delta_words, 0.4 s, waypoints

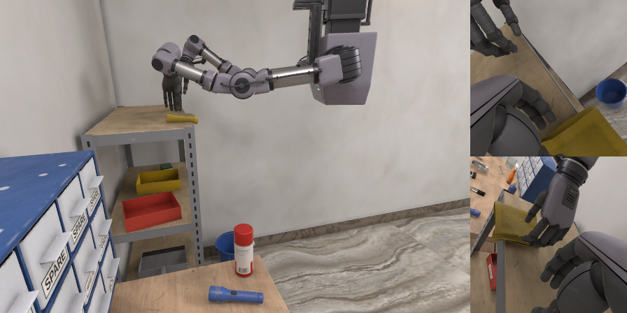R -260 91 1295, -8 100 -2, -34 -5 -94, 32, tips 15 23 125, 23 70 125, 5 71 125, -13 71 122, -33 71 109. L -249 146 1128, 4 99 -17, 22 -17 -96, 41, tips 15 -19 124, 23 -75 125, 5 -75 125, -13 -74 122, -34 -75 109. Base. Camera 1492, -1 31 95, 100 2 0

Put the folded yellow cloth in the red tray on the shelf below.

R right 0 open 1t500500500i500500500r500500500l500500500 L left 1 up 9 away 4 tipaway 1 open 1t500500500i500500500m500501500r500500500l500500500 B500500500
